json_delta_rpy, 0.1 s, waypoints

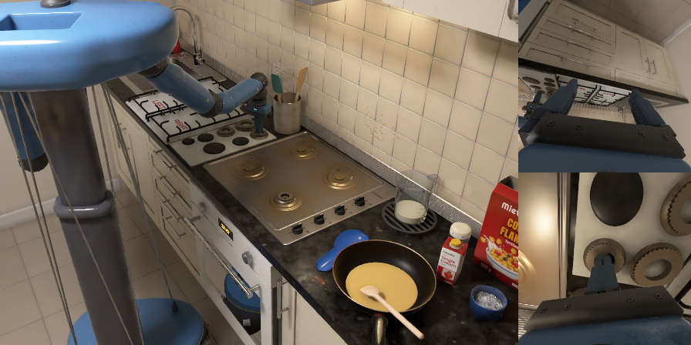R 541 -560 35, 0 0 -100, 60 80 1, 2. L 464 224 198, 45 -42 -79, 73 68 5, 94. Base. Camera -1376 -499 1066, 84 -2 -55, -4 -100 -2

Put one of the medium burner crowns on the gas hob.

{"right": {"position": {"x": 0.0, "y": 0.3, "z": -6.6}, "rotation": {"roll": 0.1, "pitch": 0.4, "yaw": -0.4}, "grip": 0.23}, "left": {"position": {"x": -0.7, "y": -0.4, "z": -0.3}, "rotation": {"roll": 0.4, "pitch": 0.4, "yaw": 0.3}}, "base": {"forward": 0.1, "left": -0.6, "turn_left": 0.0}}
